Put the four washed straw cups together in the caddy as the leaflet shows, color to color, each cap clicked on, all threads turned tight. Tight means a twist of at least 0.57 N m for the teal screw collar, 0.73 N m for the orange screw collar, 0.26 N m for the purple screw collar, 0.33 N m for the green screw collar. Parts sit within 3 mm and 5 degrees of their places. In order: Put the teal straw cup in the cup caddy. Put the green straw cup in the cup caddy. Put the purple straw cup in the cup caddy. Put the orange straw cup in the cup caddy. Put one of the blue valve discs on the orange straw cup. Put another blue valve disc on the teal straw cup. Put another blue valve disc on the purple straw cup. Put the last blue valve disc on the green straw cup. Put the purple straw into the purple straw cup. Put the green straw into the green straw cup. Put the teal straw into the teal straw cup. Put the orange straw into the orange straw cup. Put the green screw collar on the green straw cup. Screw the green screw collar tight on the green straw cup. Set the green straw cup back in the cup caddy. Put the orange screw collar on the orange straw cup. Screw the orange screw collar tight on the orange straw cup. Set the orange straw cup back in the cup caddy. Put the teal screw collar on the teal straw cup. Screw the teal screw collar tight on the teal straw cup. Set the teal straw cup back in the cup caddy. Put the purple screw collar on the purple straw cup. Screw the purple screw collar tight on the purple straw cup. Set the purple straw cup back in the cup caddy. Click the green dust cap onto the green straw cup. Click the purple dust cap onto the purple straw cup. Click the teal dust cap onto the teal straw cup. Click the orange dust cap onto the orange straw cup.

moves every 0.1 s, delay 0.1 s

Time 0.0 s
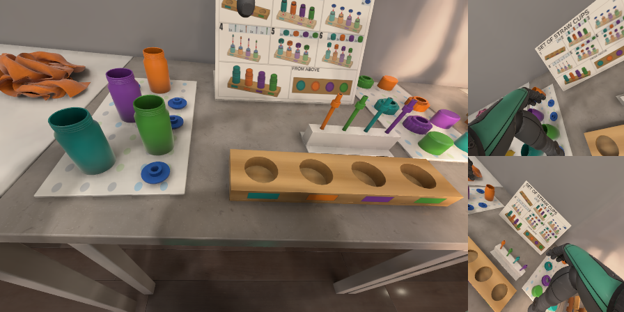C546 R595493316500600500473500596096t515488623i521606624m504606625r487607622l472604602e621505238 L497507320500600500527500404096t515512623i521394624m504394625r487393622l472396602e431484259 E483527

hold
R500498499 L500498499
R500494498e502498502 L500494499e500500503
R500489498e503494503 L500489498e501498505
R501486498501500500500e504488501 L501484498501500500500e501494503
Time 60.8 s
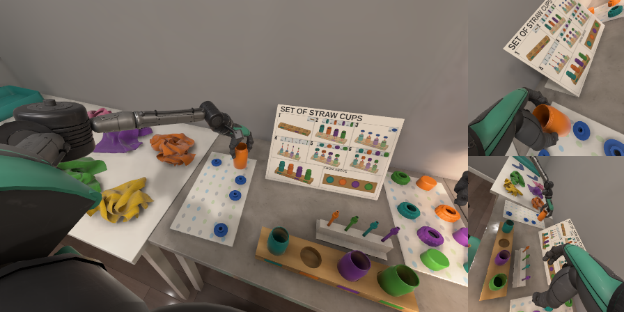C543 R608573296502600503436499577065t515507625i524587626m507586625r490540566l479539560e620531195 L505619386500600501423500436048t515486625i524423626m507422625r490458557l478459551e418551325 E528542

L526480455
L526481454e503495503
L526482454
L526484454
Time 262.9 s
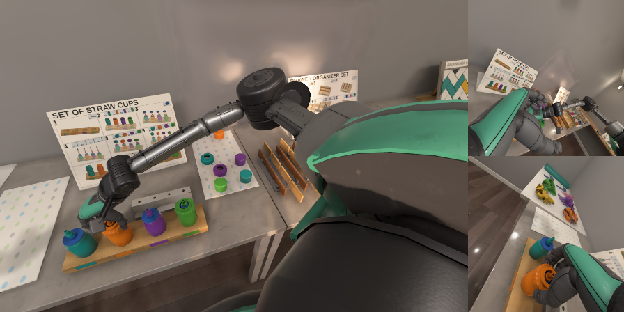C543 R415624316500600501400500496050t515512624i521575625m504578625r487571621l473587610e514545343 L385557279599511513514498401081t515502624i521405625m504405625r488405622l473406608e390564183 E456542

hold
Rt502523496
hold
hold
R500502500
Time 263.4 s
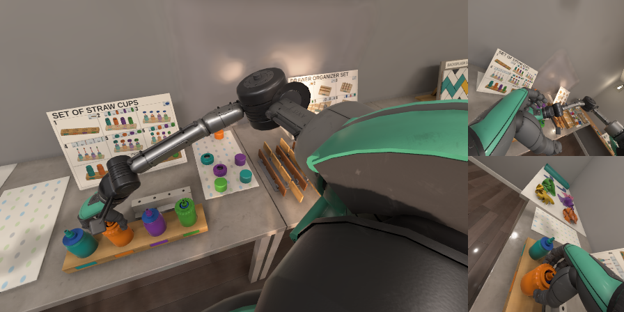C543 R415624316500600501400500496050t516512624i521575625m504578625r487571621l473587610e514545343 L385557279599511513514498401081t515502624i521405625m504405625r488405622l473406608e390564182 E456542

R500503500500502500500
R500503500500511499500
R499503501500521499500
R498503501500531500500e492513495
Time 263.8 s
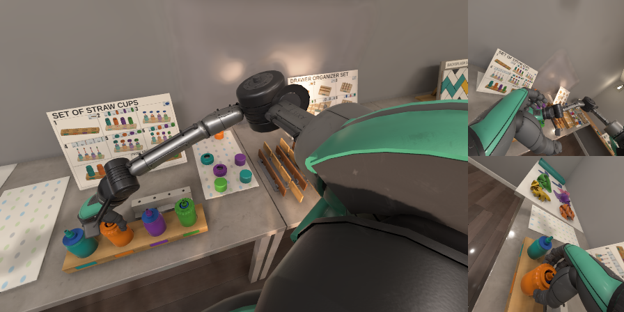C543 R415624317500600501401500511050t516512624i521575625m504578625r487571621l473588610e514547342 L385557279598511513514498401081t515502624i521405625m504405625r488405622l473406608e390564183 E456542

R498503501500538500500
R498504502500540499500
R498504502500541499500e477514487
R499504502500541499500e473512484
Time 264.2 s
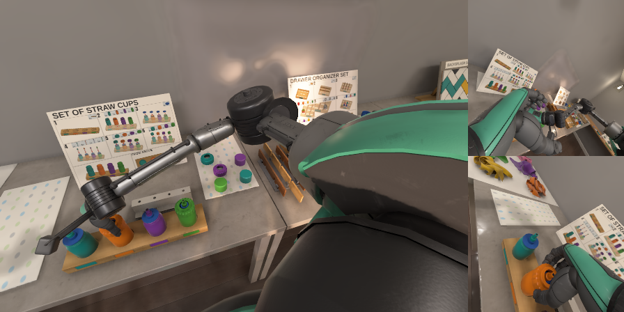C543 R414624317500600501418500558050t516512624i521575625m504578625r487571621l473588610e509552340 L385557280598511513514498401081t515502624i521405625m504405625r488405622l473406608e390564183 E456542

R499504503500541499500e473513482
R499504503500541499500e473513479
R500504502500540499500e474513478
R501504502500534499500e478510480
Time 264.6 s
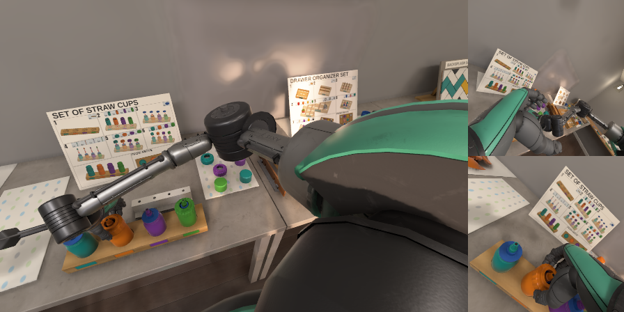C543 R413624319501600500473500596050t515511624i521575625m504577625r487571621l473588610e495558330 L385557280598511513514498401081t515502624i521405625m504405625r488405622l473406607e390564183 E456542

R501503502500527499500
R500498501500516499500
R500492500
R500484500500502500500
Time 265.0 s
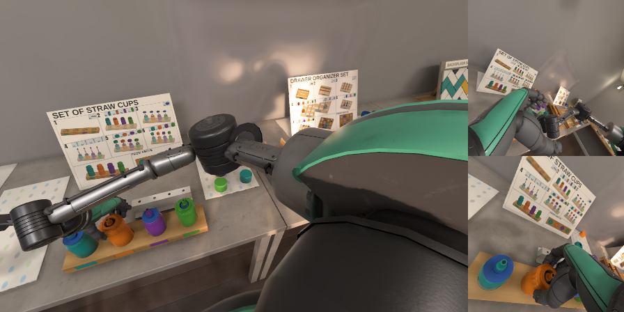C543 R414623319502600500498500600050t516511624i521575625m504578625r487571621l472588610e491560326 L385557279599511513514497401081t515502624i521405625m504405625r488405622l473406608e391564182 E456542

R501479500
R501481500
R500485500
R500492500
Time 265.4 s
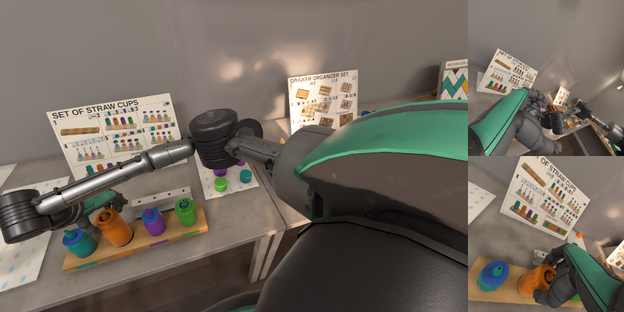C543 R414615319501600500499500600050t516511624i521575625m504578625r487571621l472588610e491557327 L385557279599511513514498401081t515502624i521405625m504405625r488405622l473406608e390564183 E456542

hold
hold
hold
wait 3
R500492500500498500500
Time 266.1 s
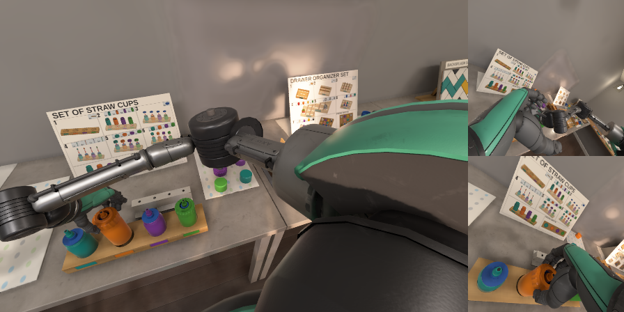C543 R414615319501600500499500600050t516511624i521575625m504578625r487571621l472588609e491557327 L385557279599511513514497401081t515502624i521405625m504405625r488405622l473406608e391564182 E456542

R501485500500497500500
R503479501500493500500e507487510
R505475501500489500500e511484513
R507472502500485500500e515484515
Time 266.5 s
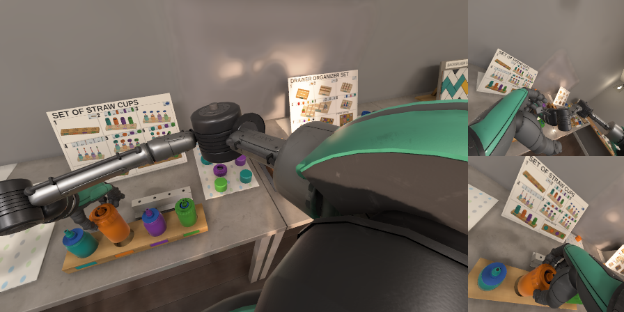C543 R414609319501600500493500600050t516511624i521575625m504578625r487571621l472588609e493554330 L385557279599511513514497401081t515502624i521405625m504405625r488405622l473406608e391564182 E456542

R507470502500483500500t500523497i499488498r501497499e518484516
R507472502500482500500e519485515
R507473502499482500500e520485514
R507474502499482500500
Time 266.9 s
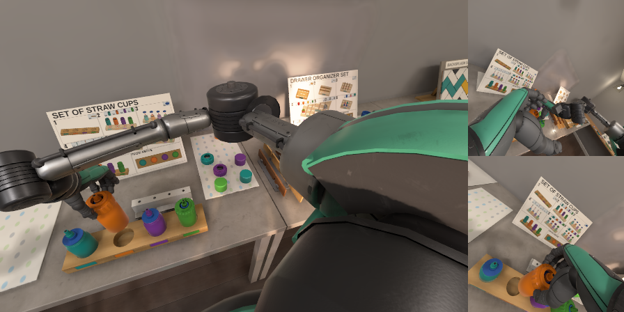C543 R418596320501600501466500594050t516511624i521575625m504577625r488571621l473588609e502545338 L385557279599511513514497401081t515502624i521405625m504405625r488405622l473406607e391564182 E456542

R507476502500482500500
R507477502500482500500
R507478502500482501500
R508480502500483501500
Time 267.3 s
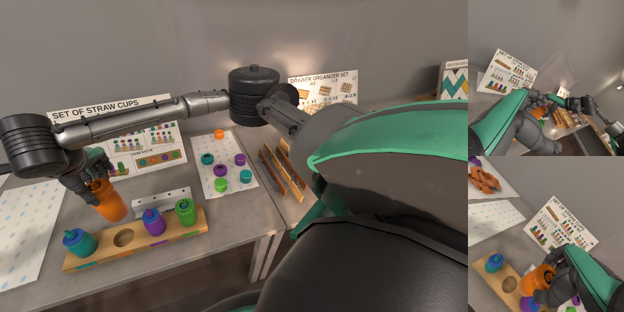C543 R420587321501600501444500583050t516511624i521575625m504577625r488570621l473588609e509542341 L385557279599511513514497401081t515502624i521405625m504405625r488405622l473406608e391564182 E456542

R508480502499483500500
R507482502499482500500
R507484502500482500500
R507486502500482500500e521493505
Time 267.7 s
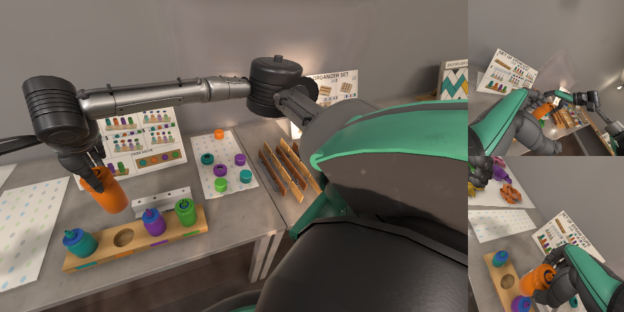C543 R424578321500600500422500562050t516511624i521575625m504577625r488570621l473588609e520539345 L385557279599511513514497401081t515502624i521405625m504405625r488405622l473406608e391564182 E456542

R507487502500482500500
R507490502499482500500
R508494502499482500500
R507497502500483501500
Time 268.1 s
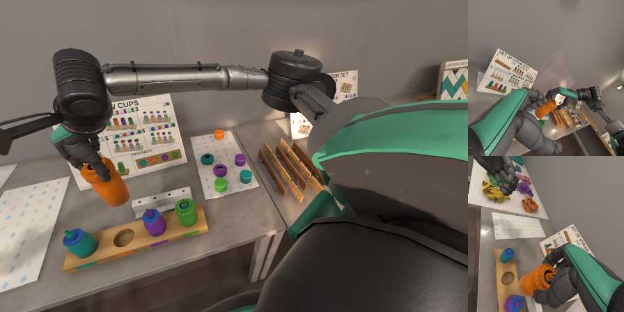C543 R427573322500600500408500538050t516511624i521575625m504577625r488570621l473588609e529537346 L385557280599511513514497401081t515502624i521405625m504405625r488405622l473406608e391564183 E456542

R507502502500483501500
R507512502500482500500
R507523502500483500500
R505532501499488500500r500499500
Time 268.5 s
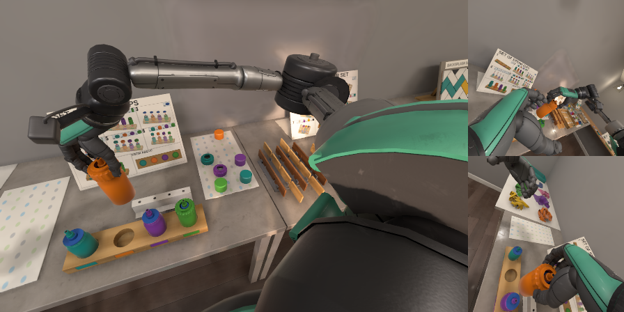C543 R430576323500600500401500512050t516511624i521575625m504577625r488570621l473588609e535541347 L385557280599511513514497401081t515502624i521405625m504405625r488405622l473406608e391564183 E456542

R504535501499493500500
R502528500500496500500e503509499
R501519500e502503500
R500509499
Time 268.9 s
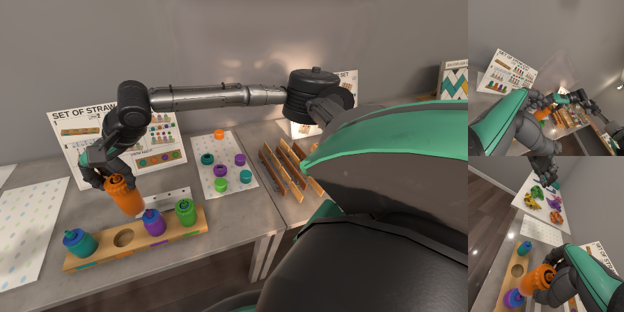C543 R431589323500600500400500502050t516511624i521575625m504578625r487571621l473588609e537545346 L385557279599511513514497401081t515502624i521405625m504405625r488405622l473406608e391564182 E456542

L500499499
hold
hold
R501498501500497500500
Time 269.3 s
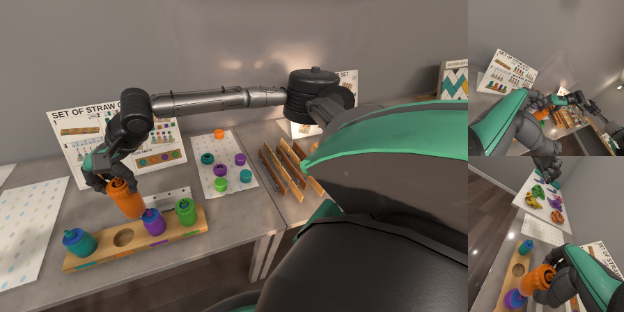C543 R431591323500600500400500502050t516511624i521575625m504578625r487571621l473588609e537545346 L385557279599511513514498401081t515502624i521405625m504405625r488405622l473406608e391564182 E456542

R501495501500494500500
R502492502500491500500
R502490502500487500500
R503488503500484500500
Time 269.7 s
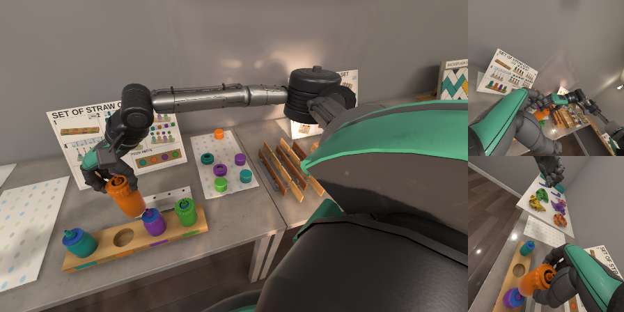C543 R432588324500600500400500491050t516511624i521575625m504578625r487571621l473588609e538544346 L385557279599511513514497401081t515502624i521405625m504405625r488405622l473406608e391564182 E456542

R503486503500482500500 L501500501t500501500i500499500m500499500r500498500l499496498
R503485503500482500500 L505501506
R503486503500481500500 L510503512500500499500r500499500
R504486503500481500500 L517505522
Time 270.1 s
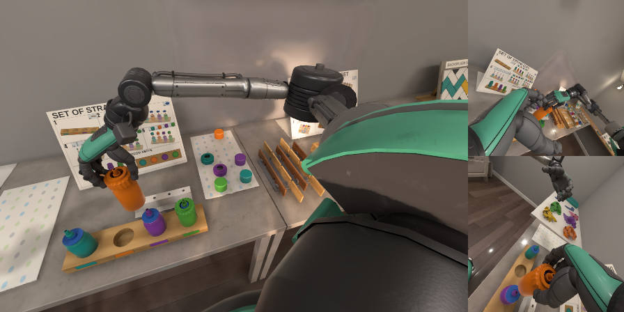C543 R433583325500600500406500465050t516511624i521575625m504578625r487571621l473588609e537543346 L386557281599511513514498401083t515503624i521404625m504404625r488403622l473406607e391565184 E456542

R504486503500481500500 L524507530501500498500
R503486503500481500500 L530508537501500498500
R503486503500481500500 L533510541501500498500e504512524
R503487503500482500500 L534510543501500497500e505511527
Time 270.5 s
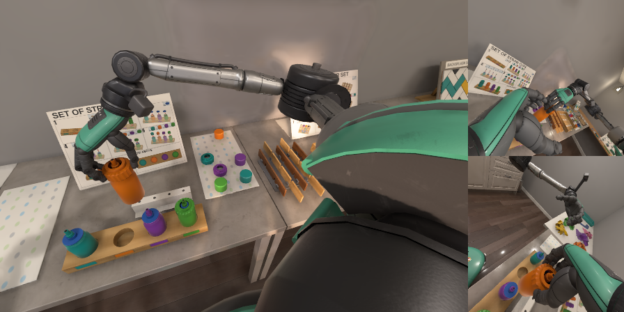C543 R434577326500600500421500439050t516511624i521575625m504578625r487571621l473588609e533543346 L397561295599508513513498401083t515503624i521404625m504404625r488403622l473406607e392570193 E456542

R503486503500482500500 L535511543501499497500e507512529
R504486503500481500500 L535510543501499497500e508512530
R504486503500481500500 L533510542501499498500
R503486503500481500500 L530510539501499498500
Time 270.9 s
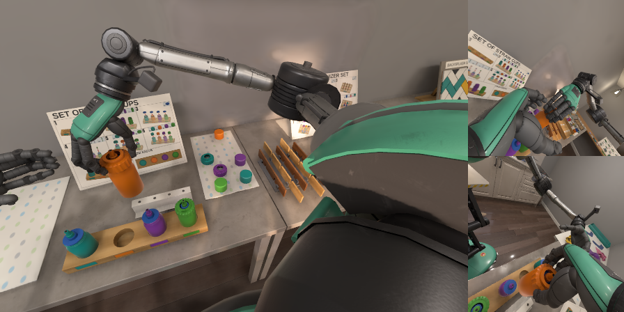C543 R436571328499600500441499419050t516511624i521575625m504578625r487571621l473588609e528542346 L412565314599503513513499401083t515503624i521404625m504404625r488403622l473406607e396575206 E456542

R503486503500481500500 L527508534501499498500
R503486503500482499500e483492497 L520505525
R503486502500482499500e483490497 L513503516500500499500
R503486502500481500500e482489497 L506501507
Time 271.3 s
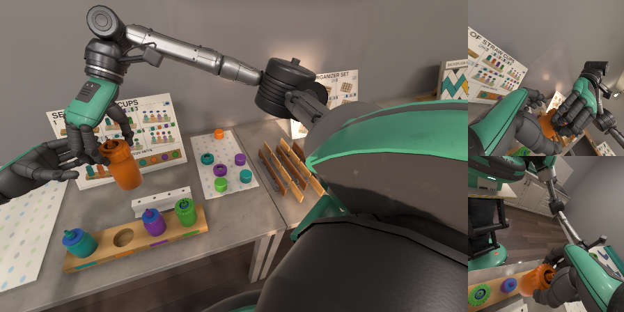C543 R437565329500600499466499406050t516511624i521575625m504578625r487571621l473588609e520539345 L423569327599500513513500401083t515503624i521404625m504404625r488403622l473406607e400578216 E456542

R503487502500481500500e481492496 L502502501
R503485502500482500500
R503485502500482500500
R503488502500483500500t499523497r500498499
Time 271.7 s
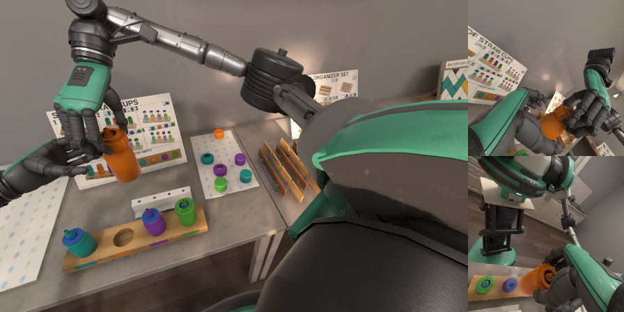C543 R439559330500600499494499400050t516511624i521575625m504578625r487571621l473588609e513535343 L424569328599500513513500401083t515503624i521404625m504404625r488403622l473406607e400578217 E456542

R503489502501486500500e488488496
R502492502501490500500e493488497
R501495501500493499500e494491497
R500496500500496499500
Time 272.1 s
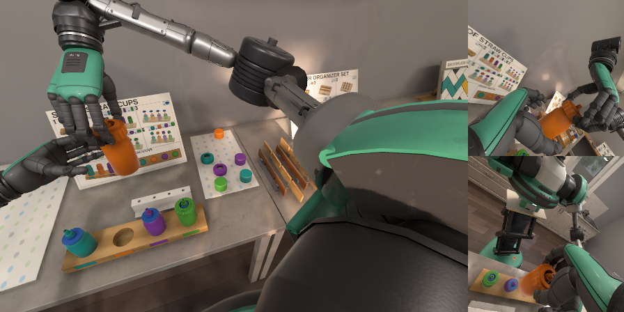C543 R440555331500600499513499401050t514511624i521575625m504578625r487571621l473588609e509531341 L424569328599500513513500401083t515503624i521404625m504404625r488403622l473406607e400578216 E456542

hold
hold
R501500500
hold
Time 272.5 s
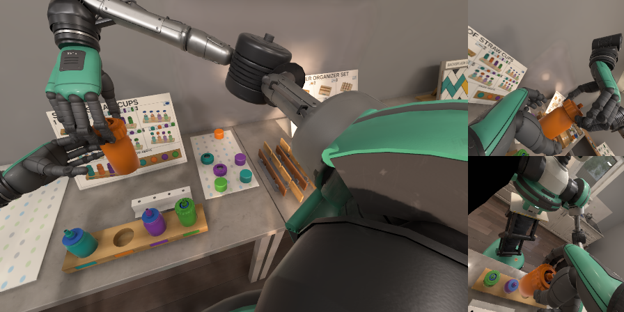C543 R440554331501600500516500401050t514511624i521575625m504578625r487571621l473588609e509530341 L424569328599500513513500401083t515503624i521404625m504404625r488403622l473406607e400578216 E456542

hold
Rt501524497r501499500
hold
hold
L503500502500500502500
